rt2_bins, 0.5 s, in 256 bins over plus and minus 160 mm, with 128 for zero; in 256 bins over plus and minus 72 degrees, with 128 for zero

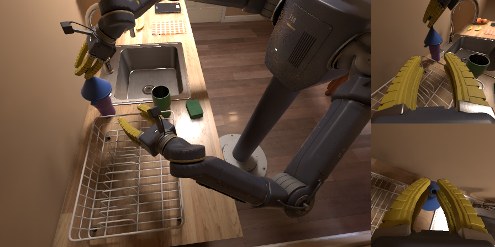R 868 -153 1192, 73 -5 -68, 0 -100 8, 14. L 742 73 1156, 44 -88 -18, -90 -44 -1, 51. Camera 702 432 1596, -20 -52 -83, -94 35 1

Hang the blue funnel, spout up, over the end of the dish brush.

0 128 128 128 128 128 128 163 128 128 128 128 128 128 140
